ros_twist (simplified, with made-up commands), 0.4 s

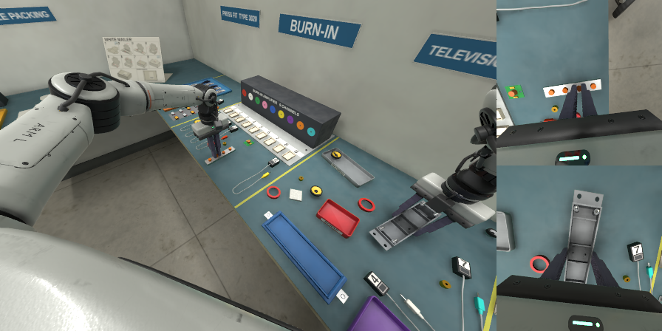R 506 -385 26, 0 0 -100, -74 -67 0, 57. L 604 318 28, 0 0 -100, -84 54 0, 11. Base. Camera 146 24 529, 64 21 -74, 31 -95 0

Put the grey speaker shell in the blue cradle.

right_twist: {linear: {x: 0.000, y: 0.000, z: 0.132}, angular: {x: 0.00, y: 0.00, z: 0.00}}
right_gripper: {position: 0.049}
left_twist: {linear: {x: -0.022, y: -0.029, z: 0.135}, angular: {x: 0.00, y: 0.00, z: 0.00}}
left_gripper: {position: 0.008}
cmd_vel: {linear: {x: 0.000, y: 0.000}, angular: {z: 0.000}}
